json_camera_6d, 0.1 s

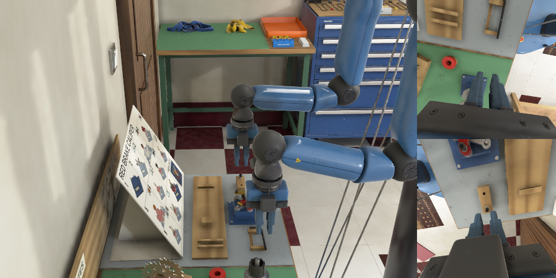R 104 70 1543, 1 89 46, -100 2 -1, 17. L 135 214 1174, 1 88 47, 100 -1 1, 16. Base. Camera 881, -1 -88 -47
{"right": {"position": [0.104, 0.070, 1.543], "rotation": [0.018, 0.462, -0.886, -1.000, 0.019, -0.011], "gripper": 0.017}, "left": {"position": [0.135, 0.214, 1.174], "rotation": [-0.016, -0.470, 0.883, 1.000, -0.013, 0.011], "gripper": 0.016}, "base": [0.000, 0.000, 0.000]}

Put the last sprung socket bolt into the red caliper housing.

{"right": {"position": [0.104, 0.083, 1.549], "rotation": [0.017, 0.467, -0.884, -1.000, 0.016, -0.011], "gripper": 0.017}, "left": {"position": [0.135, 0.214, 1.174], "rotation": [-0.016, -0.470, 0.882, 1.000, -0.013, 0.011], "gripper": 0.016}, "base": [0.000, 0.000, 0.000]}
